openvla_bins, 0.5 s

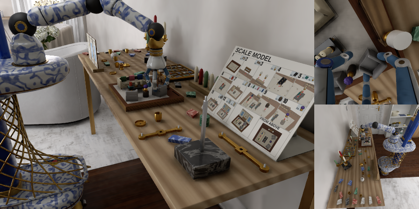R -1 -86 1201, 2 91 40, 77 24 -58, 64, tips 0 -45 147, 33 19 147, -32 18 147. Base. Camera 1231, 0 -92 -40

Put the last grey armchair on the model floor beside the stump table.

128 129 128 128 128 128 154 128 128 128 142 134 128 112 135 128 128 128 128
